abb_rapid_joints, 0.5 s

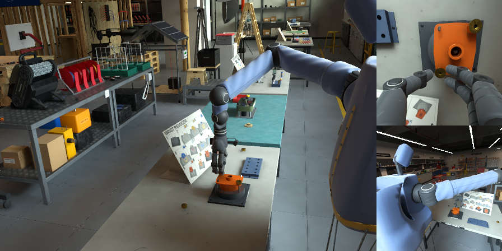R joints 104 54 -118 119 -72 -1 67, 639 -328 111, 0 0 -100, 6 100 0, 26, tips 0 -25 176, 15 23 178, -15 23 178. Torso joints 771. Base. Camera 282 1134 871, 31 -89 -33, -95 -31 -5
MoveAbsJ [104.0,53.7,-117.7,119.4,-72.0,-1.1,66.8], vmax, fine, tool0;
g_MoveTo 25.6;
Set_thumb [0.0,-24.8,176.5];
Set_index [15.2,23.4,177.8];
Set_middle [-15.2,23.3,177.7];
Set_torso [771.1];
Set_base [0.0,0.0,0.0];

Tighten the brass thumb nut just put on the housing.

MoveAbsJ [105.7,52.9,-120.4,119.1,-70.1,-0.6,13.5], vmax, fine, tool0;
g_MoveTo 25.5;
Set_thumb [0.0,-24.9,176.5];
Set_index [15.2,23.2,177.8];
Set_middle [-15.2,23.1,177.6];
Set_torso [773.5];
